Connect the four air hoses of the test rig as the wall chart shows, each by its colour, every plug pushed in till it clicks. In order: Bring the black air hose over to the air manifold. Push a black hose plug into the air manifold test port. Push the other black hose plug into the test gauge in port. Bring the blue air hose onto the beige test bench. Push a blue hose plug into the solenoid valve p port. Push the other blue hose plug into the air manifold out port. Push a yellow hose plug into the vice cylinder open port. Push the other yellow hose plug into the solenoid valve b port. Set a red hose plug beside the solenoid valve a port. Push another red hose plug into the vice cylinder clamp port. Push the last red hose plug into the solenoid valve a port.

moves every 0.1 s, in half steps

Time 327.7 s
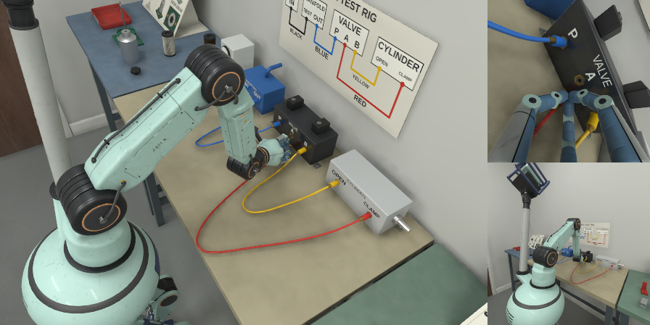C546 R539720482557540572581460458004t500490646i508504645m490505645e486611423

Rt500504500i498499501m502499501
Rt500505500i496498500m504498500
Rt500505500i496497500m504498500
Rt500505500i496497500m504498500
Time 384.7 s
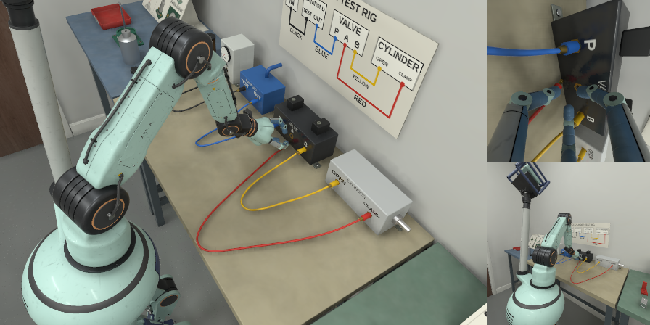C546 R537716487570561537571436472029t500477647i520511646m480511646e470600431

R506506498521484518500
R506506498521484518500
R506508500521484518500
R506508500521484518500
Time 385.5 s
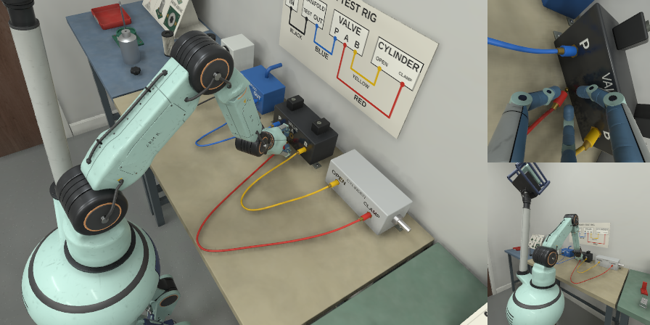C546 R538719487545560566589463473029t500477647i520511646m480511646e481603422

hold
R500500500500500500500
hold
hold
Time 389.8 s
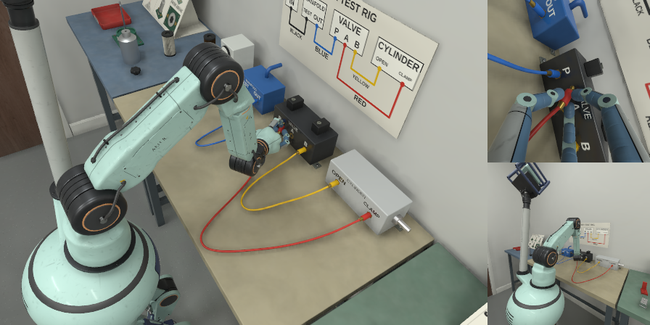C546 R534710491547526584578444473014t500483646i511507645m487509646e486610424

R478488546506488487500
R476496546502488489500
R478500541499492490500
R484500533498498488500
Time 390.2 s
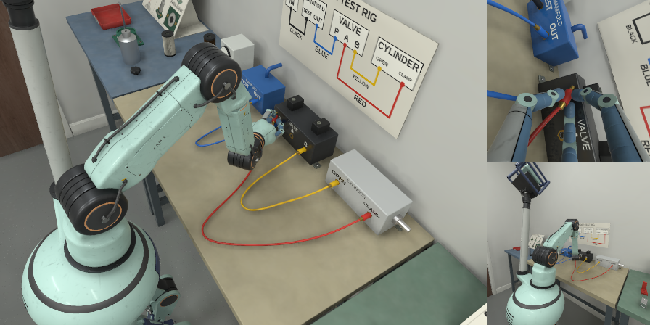C546 R529707501542519589575438478014t500484646i511507645m487510646e484612428

R491500516496506489500
R496502501494512489500
R502500489493516492500
R506500481493518492500
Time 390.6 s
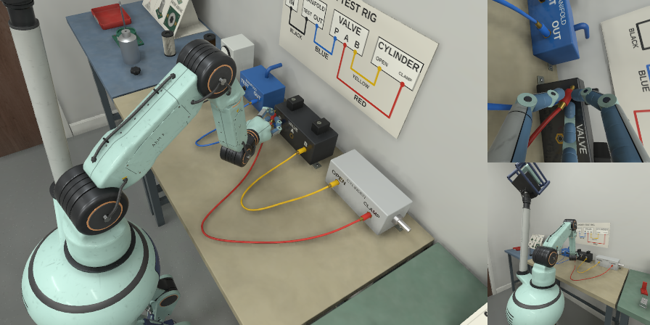C546 R528708503548518586568431477014t500484646i511507645m487510646e481612431

R509500476493518492500
R510500475493520492500
R510500475492520494500
R510500475492520494500
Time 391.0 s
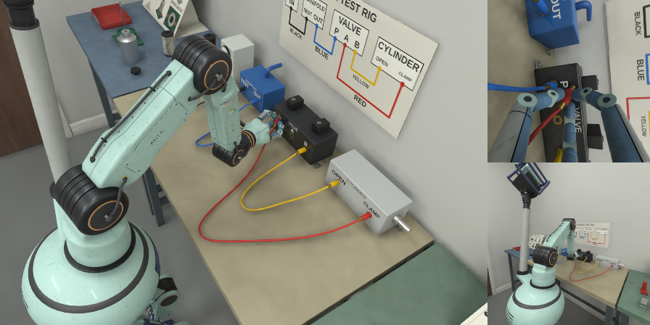C546 R531707497562520576560425472014t500484646i511507645m487510646e479610433

R510502475492522494500
R509504478490522495500
R508504480488520496500
R507504483488520496500
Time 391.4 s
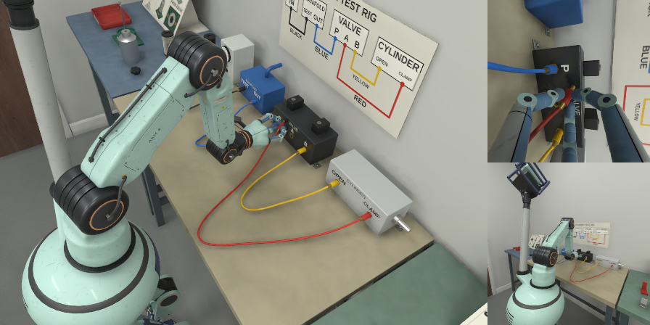C546 R533708492573523564552420469014t500484646i511507645m487510646e476609434

R507504485489520498500
R508506487489518498500
R505508490489518498500
R505510490487520498500
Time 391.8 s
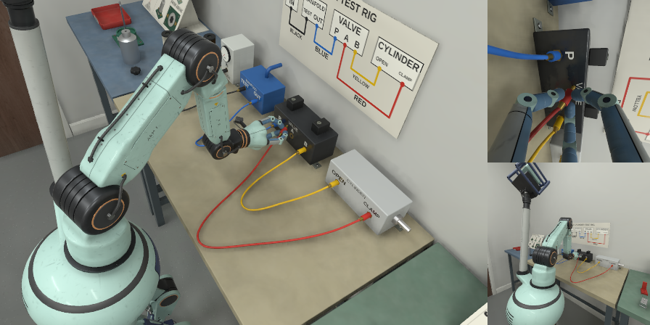C546 R535710488582526551545416470014t500484646i511507645m487510646e473609437

R504510492485518501500
R502510495485518501500
R501510497485518501500
R501512497486518503500
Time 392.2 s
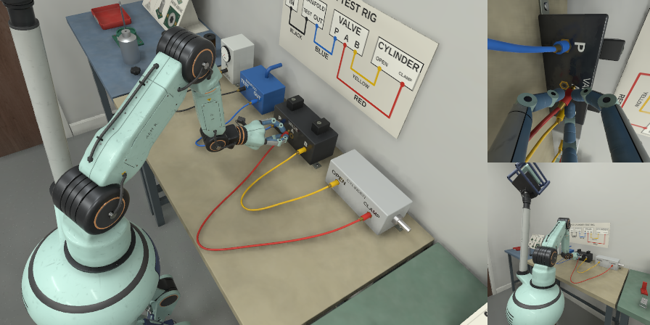C546 R536712487588531536541413473014t500484646i511507645m487510646e470609440

R502512499487518505500
R502510499487518505500
R500510500487516505500
R501508502489516504500
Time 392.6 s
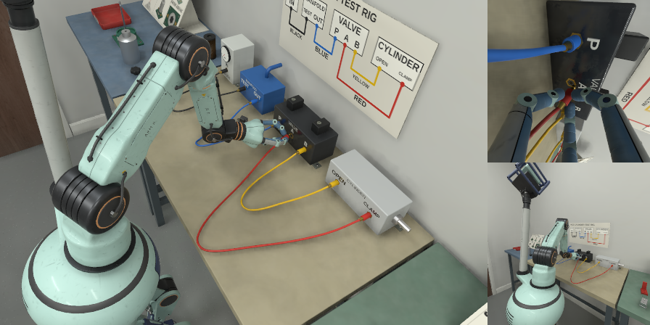C546 R537715486591536521541412477014t500484646i511507645m487510646e467611443

R501508502491514505500
R501506502493512505500
R501504502493510505500
R499504503495508504500
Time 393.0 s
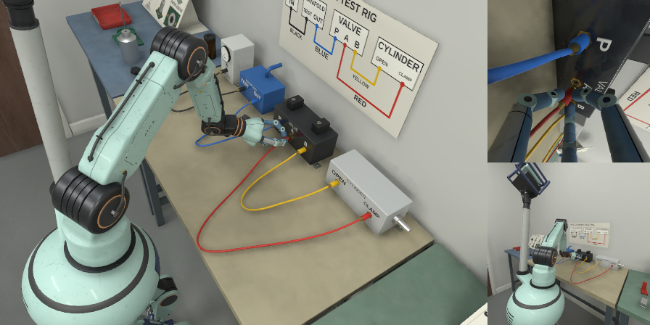C546 R537716486591540510542412478014t500484646i511507645m487510646e465612446

R499502503497504503500
R500502500
hold
hold
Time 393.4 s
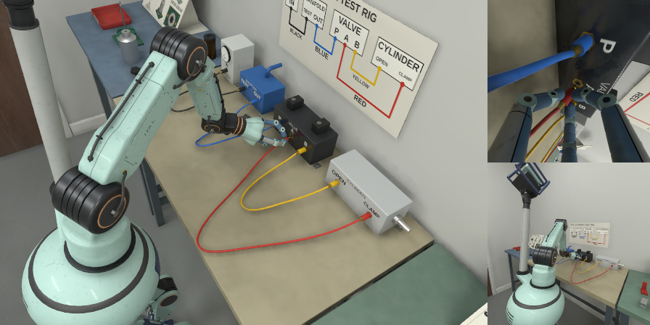C546 R537717486591542508542412479014t500484646i511507645m487510646e465612446

hold
R501498502500504500500
R499498503500506500500i499499499m503496498
R499498504500508500500
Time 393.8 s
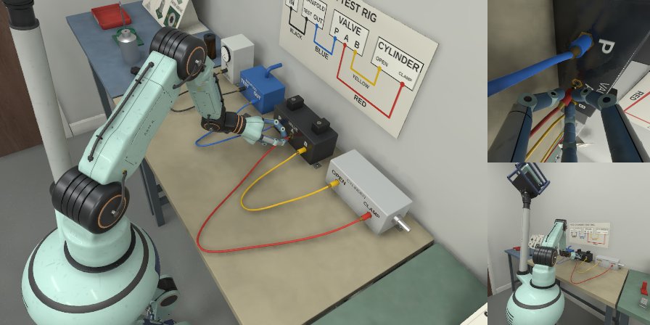C546 R537716486591542505542412478013t500484646i511506644m487510646e465612446

R499498504500508500500
R499498504498508501500
R499498504498508501500
hold
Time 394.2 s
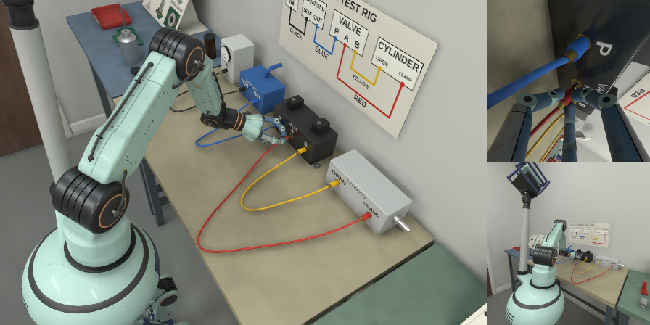C546 R537716487591542500541412476013t500484646i511506644m487510646e464613448

hold
hold
hold
hold
hold
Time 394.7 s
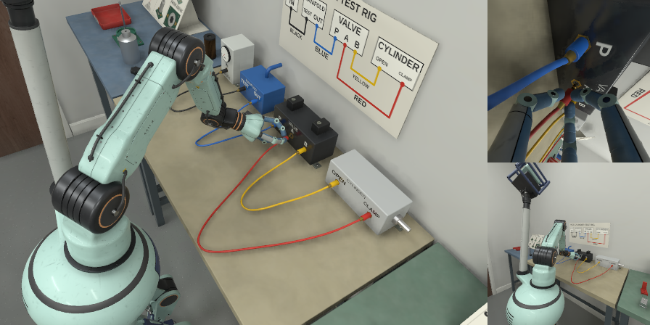C546 R537716487591542500541412476013t500484646i511506644m487510646e464613448

hold
hold
hold
hold
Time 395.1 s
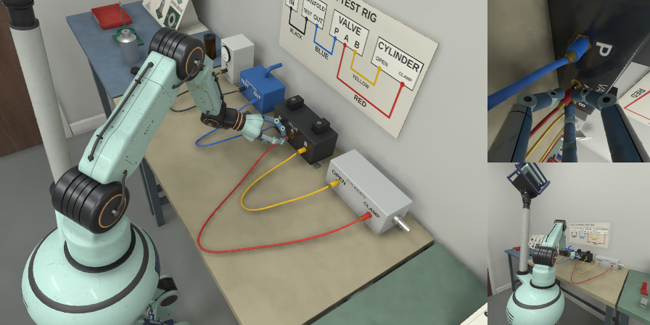C546 R537716487591542500541412476013t500484646i511506644m487510646e464613448

hold
hold
hold
hold
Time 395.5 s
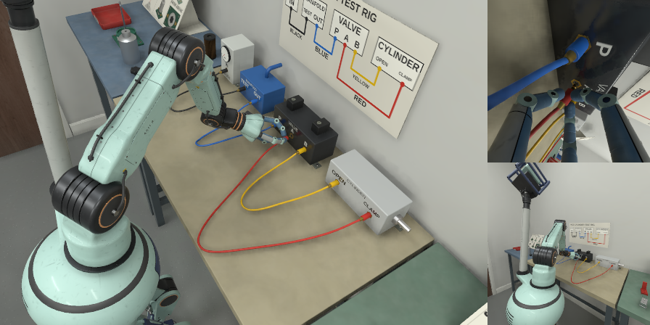C546 R537716487591542500541412476013t500484646i511506644m487510646e464613448

hold
hold
hold
hold
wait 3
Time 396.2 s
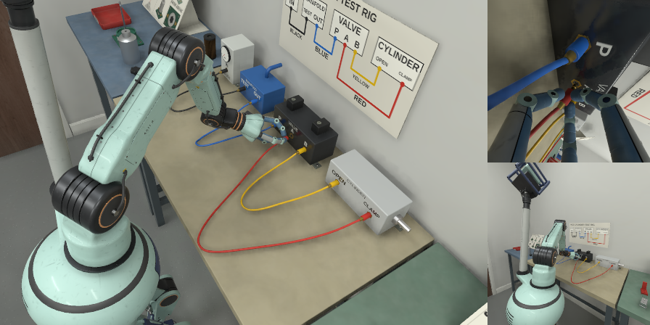C546 R537716487591542500541412476013t500484646i511506644m487510646e464613448

hold
R502500499501502502500
R504500501499506503500
R507500502497508503500
R505500502498506505500
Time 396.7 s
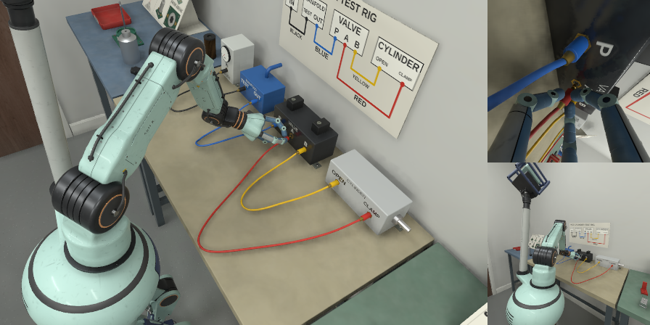C546 R538716487590543496541412475013t500484646i511506644m487510646e464614448

R503500501t500503499m503495498
hold
hold
hold
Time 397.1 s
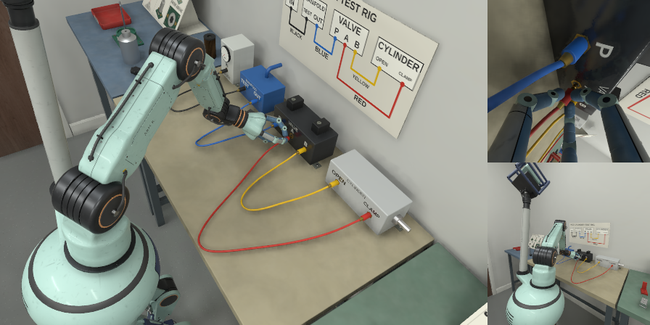C546 R538716487589545495542413475013t500484646i511506644m487509646e464614448

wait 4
R501500502500502500500
R503498503
R503498503498502501500
R503500501
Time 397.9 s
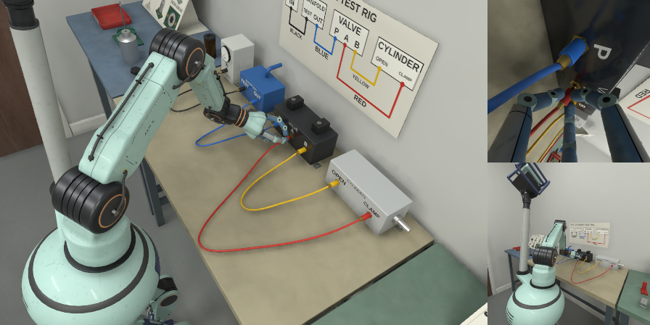C546 R538716488589545494542413475013t500484646i511506644m487509646e464614448

R503500501t500504498i498499500m504495498
R503500503t500505498i497499499m505494497
R503500503501500502500t500506497i496498499m506494496
Ri498499499
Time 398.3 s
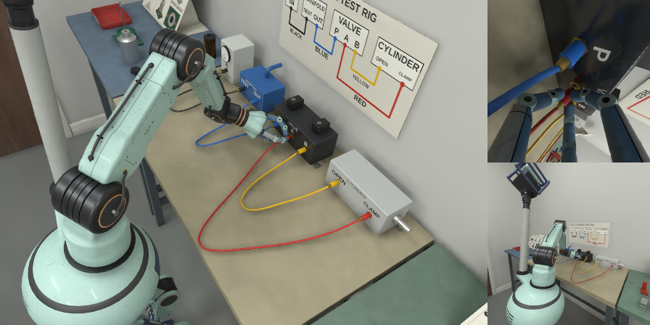C546 R539716488589545493542413475012t500484646i510506644m487509646e464614448

Rt500507497i497498499m507494496
Ri496497498m508494495
Rt500508497i495497498m509493495
R502500499
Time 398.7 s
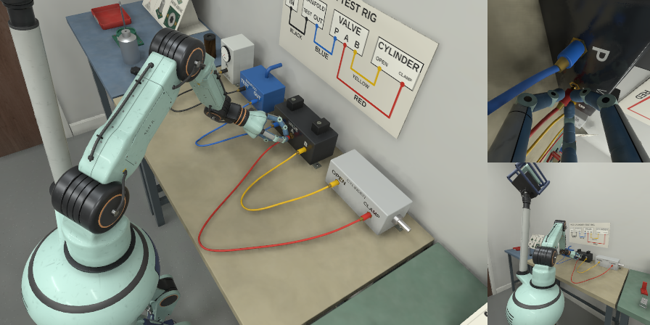C546 R539716488589546494543413475012t500484646i510506644m487509646e464614448

hold
R501502502i495497497
R501502502498502501500
R503500501
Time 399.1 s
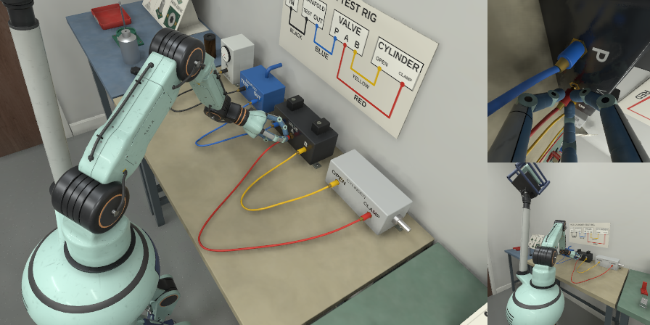C546 R538716488589546493543413475011t500485646i510505644m488509646e464614448

hold
R504500501
hold
hold
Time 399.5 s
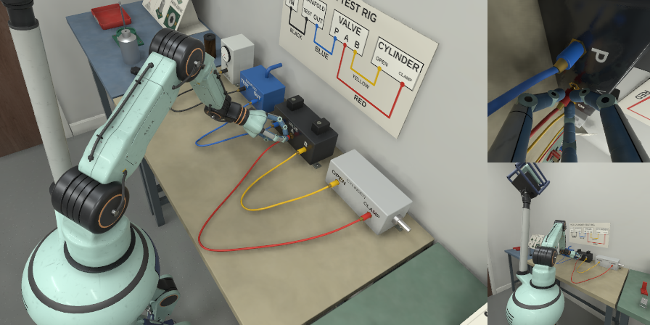C546 R539715489589546493543413476011t500485646i509505643m488509646e464614448

R503500501
hold
R501500504
Ri498499499m508492495
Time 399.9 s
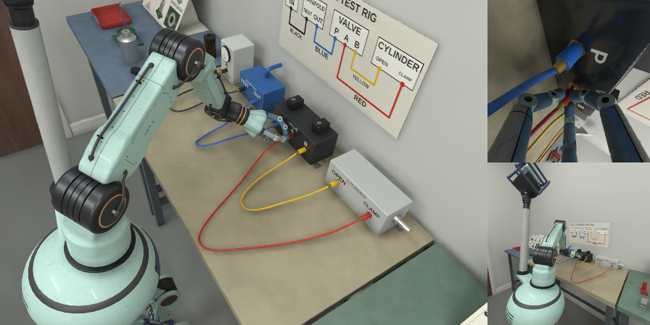C546 R539715489589546493543413476011t500485646i509505643m488509646e464614449

Rt500506497i499500500m507493496
R503500501i501501501m505493497
R503500503i500500501m506493496
Rt500507497i499500500m507492495
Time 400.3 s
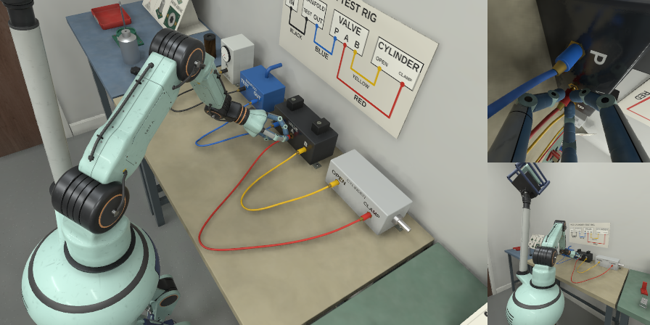C546 R539715489589546492543413476011t500485646i509505644m487509646e464615449

Ri497499499m509492495
R503500501t500508496i496498498m509492494
hold
hold
R503500503500498500500
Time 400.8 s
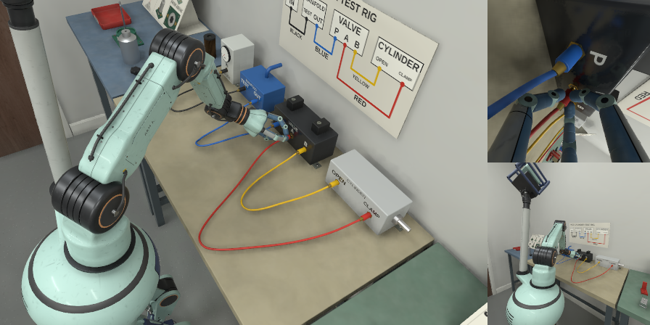C546 R539715489589546493543413476011t500485646i509505644m488509645e464615449

R505500502
R505500502502498499500
R505500502
R508500504501498497500
